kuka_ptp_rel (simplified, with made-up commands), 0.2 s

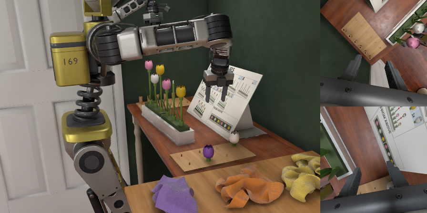R joints 97 16 -113 81 -72 58 -24, 485 -3 174, 0 24 -97, 99 -12 -3, 56. L joints 109 80 -82 86 -84 114 -45, 381 488 393, 5 -7 -100, -81 -59 0, 52. Torso joints 448. Base. Camera -81 -1122 546, 27 91 -31, 96 -29 -4

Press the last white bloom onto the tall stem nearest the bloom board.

R: PTP_REL {A1 -0.28, A2 2.92, A3 -4.60, A4 -0.60, A5 -0.02, A6 -3.23, A7 1.98}
L: PTP_REL {A1 0.24, A2 -0.21, A3 0.14, A4 -0.27, A5 -0.02, A6 0.37, A7 -0.01}
SET_torso({t1 -2.3})
